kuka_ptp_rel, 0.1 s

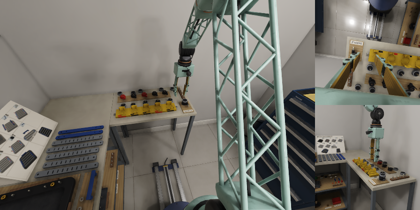R joints 9 40 98 0 43 -9, 813 -120 183, -3 0 -100, -2 100 0, 61. Torso joints 145. Base. Camera 62 195 780, 72 -13 -68, -17 -99 0

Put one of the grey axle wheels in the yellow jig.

PTP_REL {A1 -0.62, A2 1.91, A3 -2.44, A4 0.01, A5 0.55, A6 0.61}
